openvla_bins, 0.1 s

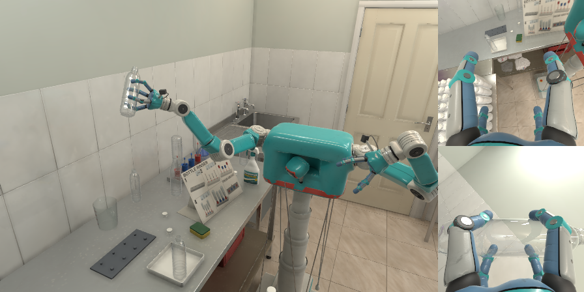R -350 -208 1204, -88 -22 -42, -29 -46 84, 79, tips 0 -47 123, 47 0 123, 0 45 123, -44 0 123. L 468 102 1086, -70 50 50, 4 -68 73, 126, tips 0 73 123, 73 0 123, 0 -73 123, -73 0 123. Base. Camera 1041, 1 -92 -39

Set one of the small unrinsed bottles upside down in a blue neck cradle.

128 115 131 125 124 126 129 128 128 128 128 128 128 128 128 128 128 128 128 128 128 128 128 128 128 255 128 128 128 128 128 128 128 128 128 128 128 128 128 128 128
